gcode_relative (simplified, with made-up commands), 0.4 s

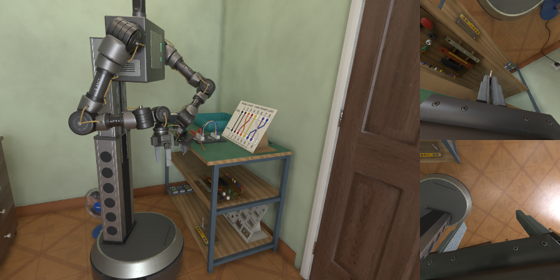R 224 -274 860, 11 -19 -98, 56 -80 22, 110. L 248 210 747, 6 43 -90, -88 45 16, 5. Base. Camera 459 -1265 1265, -3 96 -28, 100 5 5

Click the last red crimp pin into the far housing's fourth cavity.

T2 G91 G1 X5.6 Y2.7 Z67.8 A-14.3 B-1.0 C8.0 S0.3
